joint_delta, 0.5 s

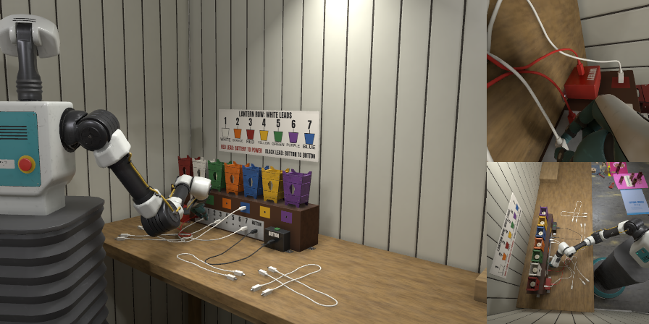R joints 15 26 90 39 -54 -71, 574 -380 46, 52 -38 -76, 58 82 -1, 0, tips 17 36 124, 16 57 125, 6 45 63, -10 43 56, -22 42 51. Torso joints 415. Base. Camera -1153 -689 530, 99 8 -14, 8 -100 0

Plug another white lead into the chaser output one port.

R514505478509507486500t501522490i504476488m500500500r500500500l500500500 B500500500
